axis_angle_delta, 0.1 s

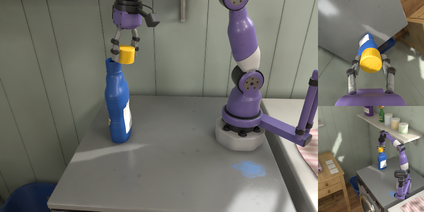R 274 -203 292, 13 -10 -99, 99 12 12, 48. Camera 631 383 529, -54 -67 -50, -77 64 -3

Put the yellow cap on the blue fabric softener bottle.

position: -0.2 -2.2 -0.4; rotation: -0.82 0.57 0.01 0.5; gripper: 3.9
